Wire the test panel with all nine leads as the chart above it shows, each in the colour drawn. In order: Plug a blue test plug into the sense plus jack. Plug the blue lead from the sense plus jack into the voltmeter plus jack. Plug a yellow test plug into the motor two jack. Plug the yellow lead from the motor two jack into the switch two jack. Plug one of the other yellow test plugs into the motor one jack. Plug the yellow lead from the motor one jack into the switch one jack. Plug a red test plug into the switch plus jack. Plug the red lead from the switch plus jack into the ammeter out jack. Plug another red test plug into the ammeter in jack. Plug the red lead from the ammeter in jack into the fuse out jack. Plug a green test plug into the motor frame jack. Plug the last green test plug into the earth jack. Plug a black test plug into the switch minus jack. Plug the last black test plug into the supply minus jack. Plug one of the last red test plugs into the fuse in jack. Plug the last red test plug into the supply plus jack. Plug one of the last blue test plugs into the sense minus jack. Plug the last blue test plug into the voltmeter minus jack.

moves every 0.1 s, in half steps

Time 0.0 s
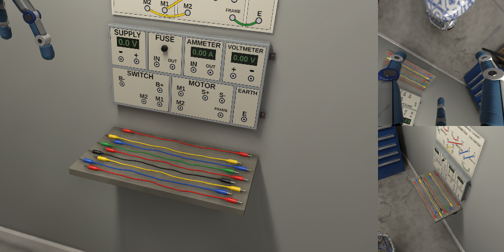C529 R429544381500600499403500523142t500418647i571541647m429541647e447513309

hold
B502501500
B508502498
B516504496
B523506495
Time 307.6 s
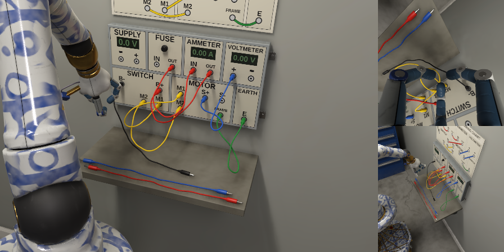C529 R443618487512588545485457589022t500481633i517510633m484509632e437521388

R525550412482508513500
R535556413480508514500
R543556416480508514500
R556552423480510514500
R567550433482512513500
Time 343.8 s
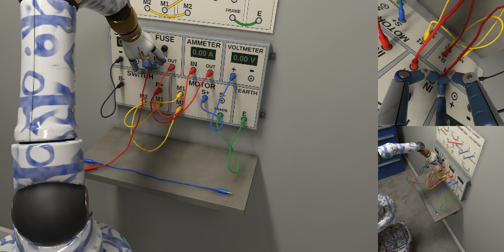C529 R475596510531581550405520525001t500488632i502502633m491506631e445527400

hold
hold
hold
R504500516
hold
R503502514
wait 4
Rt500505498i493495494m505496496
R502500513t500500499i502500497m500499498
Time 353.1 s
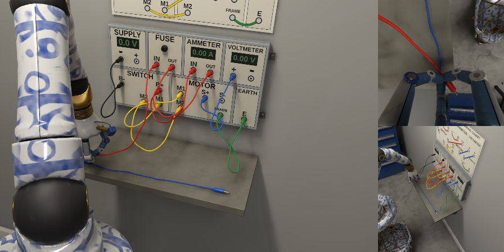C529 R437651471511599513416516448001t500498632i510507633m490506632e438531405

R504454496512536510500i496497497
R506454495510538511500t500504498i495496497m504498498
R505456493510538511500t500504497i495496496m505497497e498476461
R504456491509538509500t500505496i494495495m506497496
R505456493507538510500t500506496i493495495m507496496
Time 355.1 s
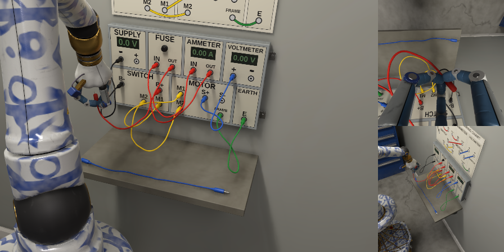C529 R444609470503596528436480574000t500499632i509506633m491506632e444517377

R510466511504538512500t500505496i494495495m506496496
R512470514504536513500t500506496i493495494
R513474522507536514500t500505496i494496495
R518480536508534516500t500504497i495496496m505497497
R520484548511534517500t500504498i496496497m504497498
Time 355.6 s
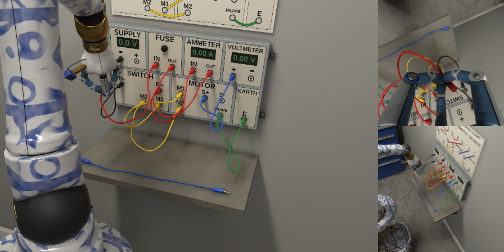C529 R447602476501595533466470589000t500499632i509506633m491506632e445517378

R521492561513530518500t500503498i497497497m503498498
R523498569512526516500t500504497i496496496m504497497e488518544
R523504573512520514500t500505497i494496496m505497497e487522551
R520508573510516511500t500505496i494495495m506496496
R519510566508510507500t500506496i493495494m507496495
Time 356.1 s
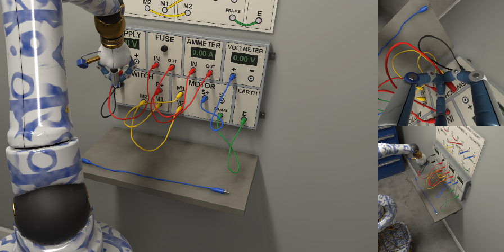C529 R452601492497591541490459591000t500499632i509506633m491506632e442522390

R519512560506506504500i492494494m508495495
R513512549
R511510539
R506506526i493495495m506496496
R505504515t500504498i496497497m504497498
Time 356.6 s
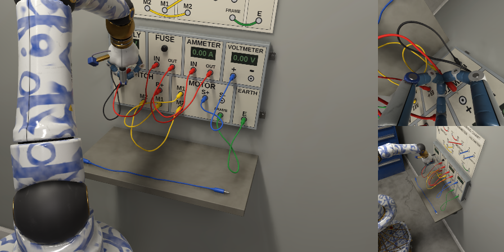C529 R456604506497590543494457590000t500499633i509506633m491506632e443528401

R502502508t500503498m503498498
hold
hold
hold
R503494501
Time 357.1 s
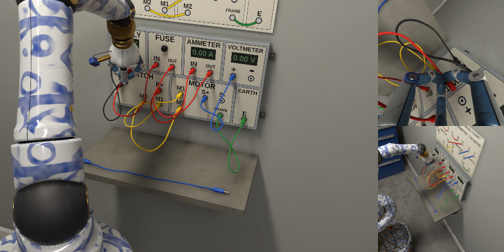C529 R456605507497590544494456590000t500499633i509506633m490506632e443528401

R505490502501496497500
R509484504501494497500
R510482506501494497500
R508488507499496498500
R506496508
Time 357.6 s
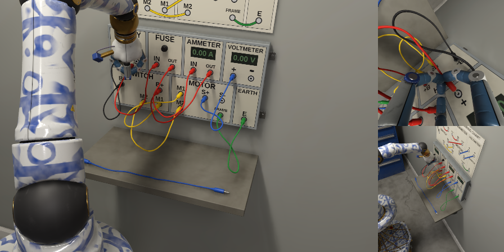C529 R458601508497590544490456589000t500499633i509506633m490506632e444528402

hold
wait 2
R500498500
R501500502
R503500505
R504500507
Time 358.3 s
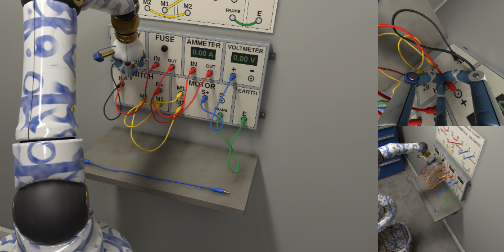C529 R459602509497590543490456589000t500499633i509506633m490506632e444529403

R504500507
R504500507
R504502507
R504502507
R503502505
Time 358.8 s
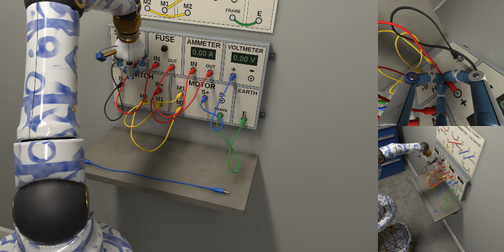C529 R460602511497590543490457589000t500499633i509506633m490506632e445530405

R504500504
R500498500
hold
R499498498
hold
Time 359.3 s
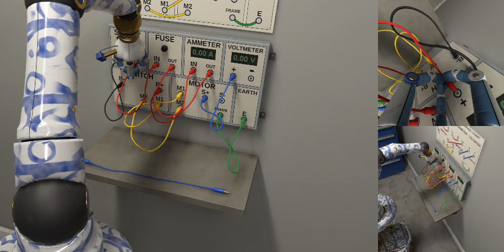C529 R460602511497590544490456589000t500499633i509506633m490506632e445531405

hold
hold
R499496498504500498500
R499492498509502496500
R501486497513502496500
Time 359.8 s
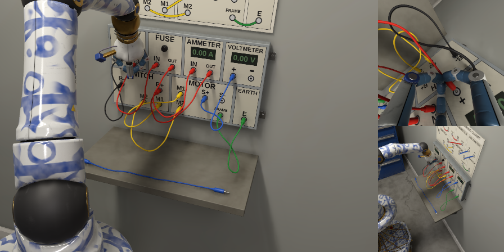C529 R460601511499588547489453588000t500499633i509506633m490506632e444529404

R503484496515502495500
R503484496517504494500
R502484499517504494500t500505496m505497497
R503488501513502496500t500506496i493496495
R504492503508502498500t500507495i492496494m506496496
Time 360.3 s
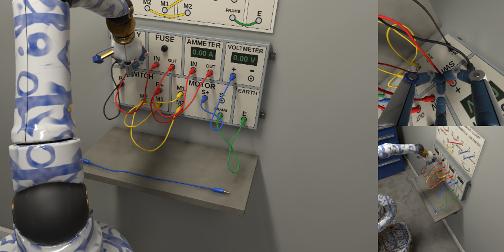C529 R460597511503581558489442581001t500498634i511506634m491505632e443525397

Ri491495494m507496496
Rt500508494i490495493m507496495
Rm508496494
hold
hold
R505498511
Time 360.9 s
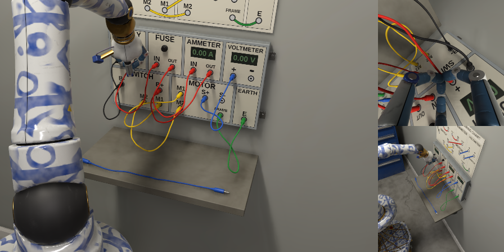C529 R460597510504581559489442581000t500498634i511505633m491505632e443525396

R506496517
R506496517
R504498513
R505498511502500499500
R506500513
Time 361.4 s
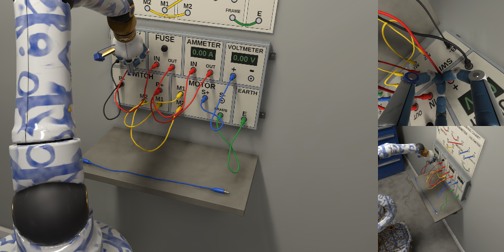C529 R461596513504581559489442580000t500498633i510505633m492505632e443526398

R505500511
Rm507496495
R504502512
hold
R505502511
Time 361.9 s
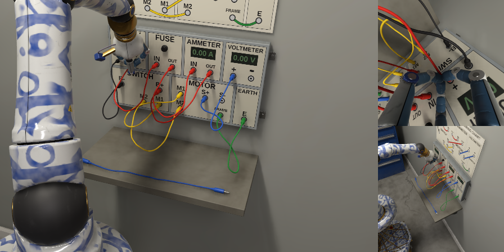C529 R461596513504581559489441580000t500497634i510505633m491505632e443526398

hold
hold
hold
hold
R504500512
hold
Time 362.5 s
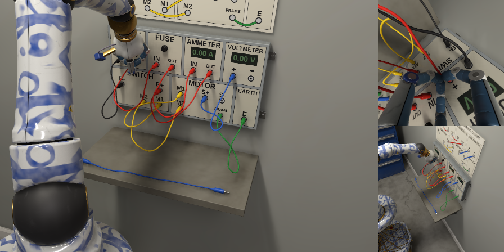C529 R461596513504581559489441580000t500497634i510504633m491504632e443526398

R504502513
R504502513
hold
R502500508
R503500510
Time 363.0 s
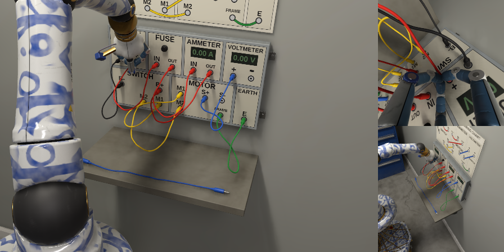C529 R461596514504580559489441580000t500497634i510504633m491504632e443526399

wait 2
R504502509
hold
Rt500507495i492497495m506497496
R504502507t500498497i497500497m501500498
R503500505t500487500i504504499m495504500
R503496501t500485499i506506500m492505501
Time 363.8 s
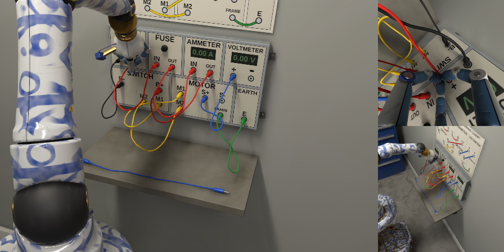C529 R461596514504580559489441580004t500493632i512504631m490505631e443526399

R500492491t500485500i506507501
R494488479499498498500t500492500i505506502
R489486465496498497500t500498500i502502501
R487486455493498499500
R481486444490496498500i499499500
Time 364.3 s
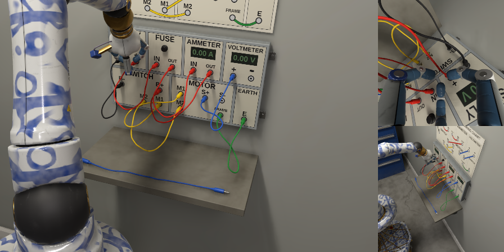C529 R459592507504582557487444582023t500480632i517511633m483509633e443523393

R480490436488496499500t500501500
R475494432486494498500
R471502432484490495500
R465510435483486493500
R462518436482480491500
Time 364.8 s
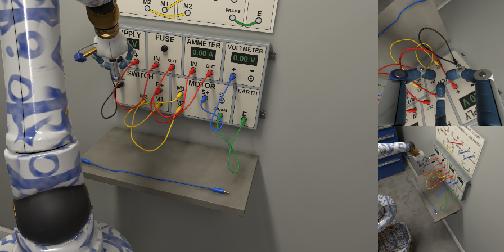C529 R451593489503588547477454586022t500481632i516510632m483509633e444518381

R458528438479474490500
R455536440479470488500
R453540445479468488500
R454542452479468488500
R456548461481466489500
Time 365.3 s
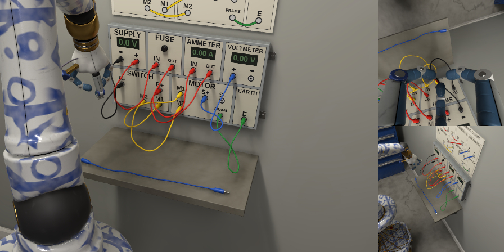C529 R440603474501595532450473582022t500481632i516510632m483509633e444517377

R461552470482464491500
R463556480483464493500
R468562489483464493500
R471564496486462494500
R470564499486462494500e473522545
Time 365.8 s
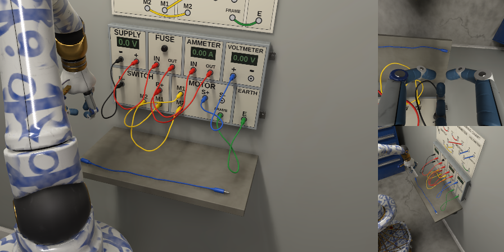C529 R432617470500598519426487566022t500481632i516510632m483509633e439520385

R470564499487464495500
R472564503487464495500
R479568508488464495500
R483570515489464496500
R489572523490466498500
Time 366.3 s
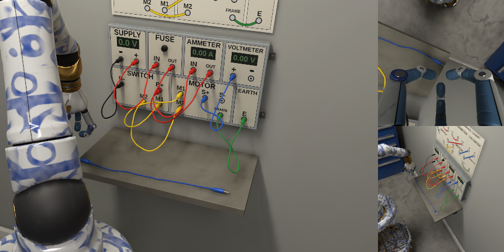C529 R425635471500600507408498539022t500481632i516510632m483509633e434528398

R499574534493468499500
R505572538493470499500
R506562535496476500500
R504546527497482499500
R504530518500488500500
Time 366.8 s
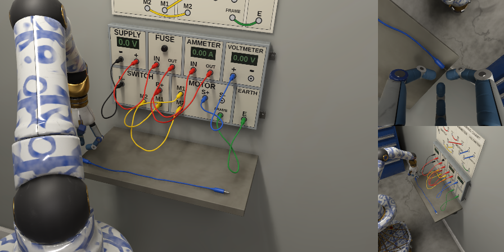C529 R426652479500600501401500516022t500481632i516510632m483509633e433540413

R503518510500492500500
hold
hold
hold
R507504496
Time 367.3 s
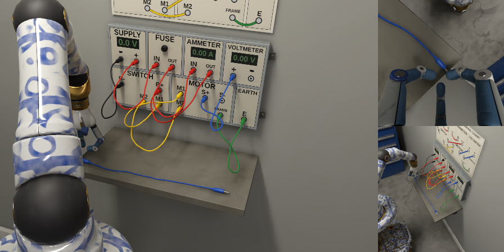C529 R426654481500600500401500513022t500481632i516510632m483509633e434542415

R513510491500502500500
R520518486
R522524485
R522528485
R516530488
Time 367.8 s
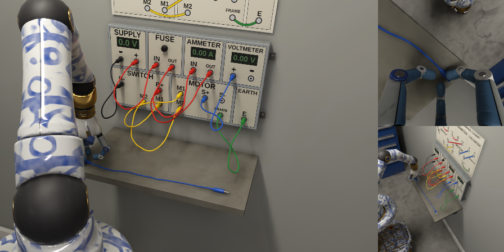C529 R431660477500600500401500513022t500481632i516510632m483509633e436542416

R508526494
R504520498
R502512499500502500500
R500508500e495506503
Re494504501
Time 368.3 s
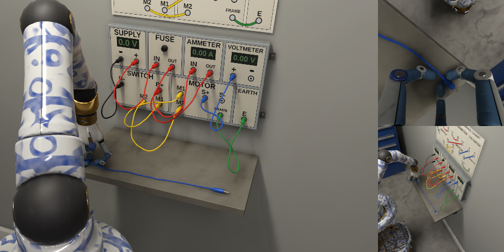C529 R432664477500600500401500514022t500481632i516510632m483509632e436544418

R500502500
Rm500501500
hold
Rt500502501i498499501m502499501
Rt500504500i496498500m504498500
Rt500504500
Rt500504500i496497500m504498500
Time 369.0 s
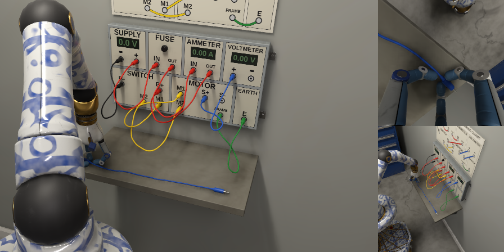C529 R432664477500600500401500514017t500484632i514508632m486508633e435544417

Rt500504500i500500501m502499500
Ri501500500m500501500
Rt500504500
Rt500504500m499501500
Rt500504500
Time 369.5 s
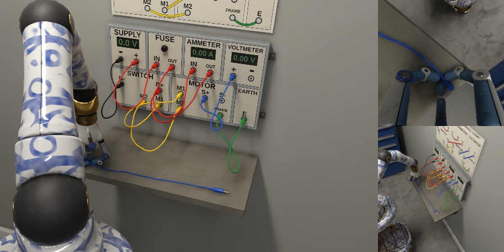C529 R432664477500600500401500514012t500490632i514508632m487508632e435544417

Rt500504500
Rt500504500
Rt500504501
Rt500504501
Rt500504501
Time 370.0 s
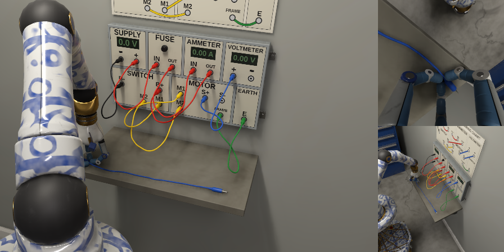C529 R432664477500600500401500514008t500496632i514508632m486508632e435544417

Rt500501500
Rt500502498i496498498m504497498
Rt500504497i493496496m507496496
Rt500505496i491495495m509495495
hold
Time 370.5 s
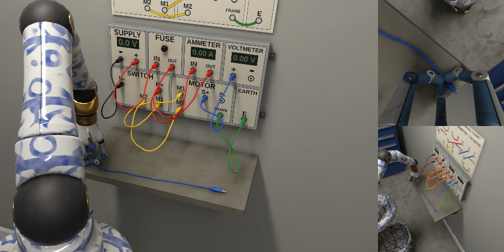C529 R432664477500600500401500514001t500499631i511507631m490506631e435544418

Rt500503498i495496497m505497497
Rt500502499i498498499m502499499
Rt500501500i499499500m501499500
hold
Rt500502499i498498499m502498499
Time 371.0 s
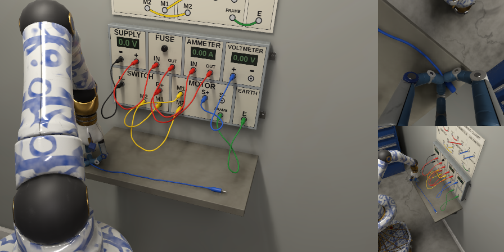C529 R432664477500600500401500514001t500499631i510507631m490506631e435544418

Rt500503499i497498498m503498498
Rt500503498i496497497m504497497
hold
Ri497498498m503498498
Rt500502499i498498499m502499499
Rm503498499
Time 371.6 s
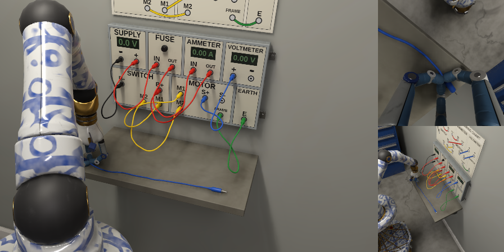C529 R432664477500600500401500514001t500499631i510507631m490506631e435544418

Rt500503498i497497498m504498498
Ri496497497m505497497
R499502498
hold
Rt500504498
R500502500t500504497i495496496m506497496
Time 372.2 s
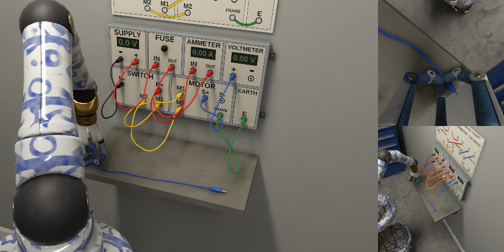C529 R432664477500600500401500514000t500499631i510506631m490506631e435544417

Rt500505497m507496496
R500498500i494496496
R500494500
R503482496502500504500i495496497m506496496
R506468495505502506500t500503499i498498499m504498498
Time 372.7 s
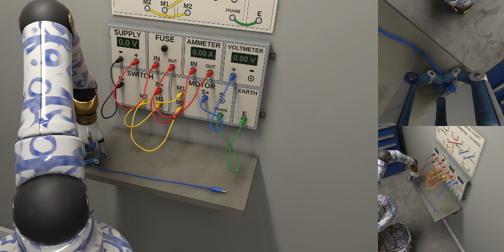C529 R432663476500600501401500514000t500499632i509506631m490506632e436543417

R513454489507504510500t500502499m503498499
R520444481512508514500m503498498
R528436475517510521500t500503498m504497498
R532430471521512525500m504498498
R539428470520514526500i497497497m504497497
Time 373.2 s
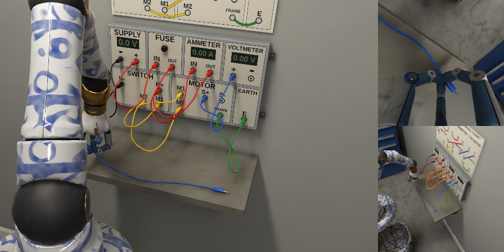C529 R437648472486598514404483520000t500499632i510506632m490506632e448529404

R547426470517516525500t500504497i496497496m505497496
R557426472512520523500t500505497i495496496m506496496
R566426472506522521500t500505496m507496495
R576428473503524519500t500506496i494495495
R583428474499526516500i493495495m508495495
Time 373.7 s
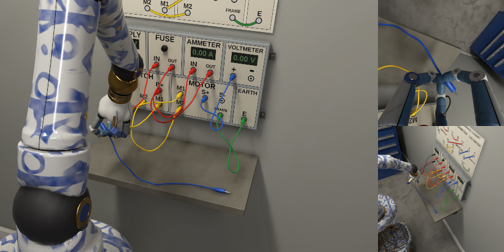C529 R452628465471591529414462535000t500499632i509506632m490506632e459519384

R587426477497526517500
R587428477495526518500
R591432477495526518500
R596438477495526518500
R600444477496526520500
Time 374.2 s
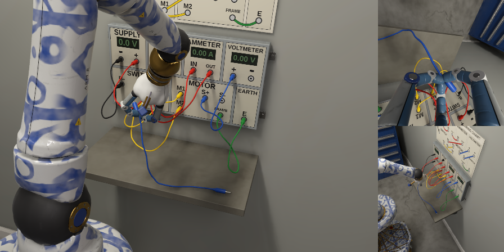C529 R475610459465587535432451554000t500500632i509506632m491506632e462516374

R603448478495528522500
R603452478495528522500
R603458478495526522500
R599466480497526526500
R595476484498524528500e547520532
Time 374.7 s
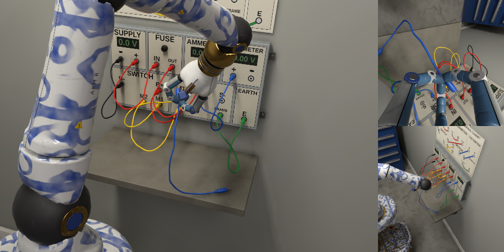C529 R501598453457580542458442570000t500499632i509506632m491506632e471518376

R588490488499524530500
R579502492498524532500
R574512492499522534500
R572516493501522533500
R568524498501522533500
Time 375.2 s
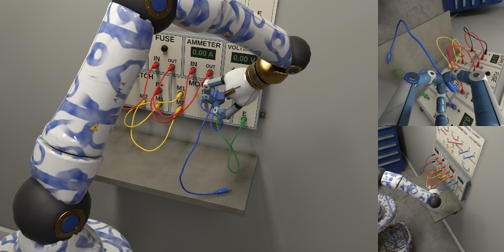C529 R519597451447569550487436575000t500499632i509506632m491506632e487526384

R564530504501522533500
R560540517501520533500
R553552530500518531500
R541562547498516528500
R528568562496514524500
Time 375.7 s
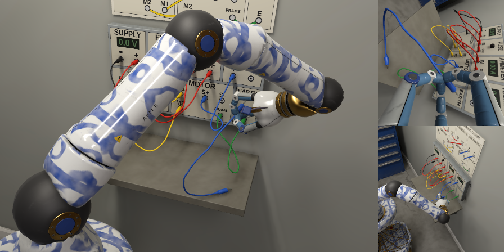C529 R536608457439551560522438575000t500499632i509506632m491506632e505542390

R510566573498510519500
R493558580499508512500
R476542577499506507500
R459528570
R450516561
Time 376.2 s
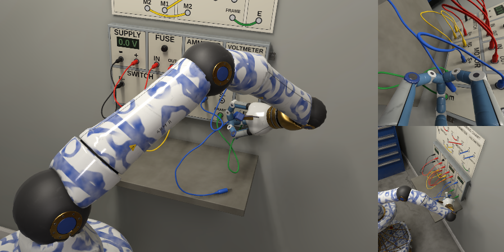C529 R534621474436545562533443575000t500500632i509506632m491506632e510555400

R444504550
R447500537e468482520
R454498529i494496496m506496496
R466498521t500504498i497497498m504497498
R478498513t500503498i498498498m503498498
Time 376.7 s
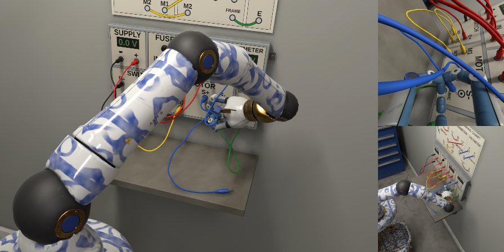C529 R521622485437546563533442575000t500499632i509506632m491506632e503552404

R486498507
R495500503i497498498
hold
hold
hold
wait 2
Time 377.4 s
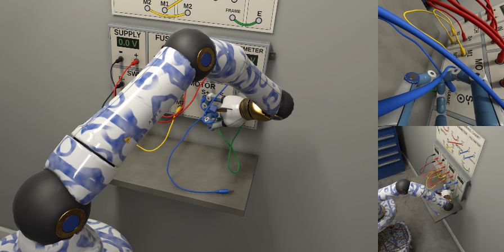C529 R519622486437546563533442575000t500499633i510506632m490506632e502551404

R504498503
R506496508
R511494513
R512494514
R509498513
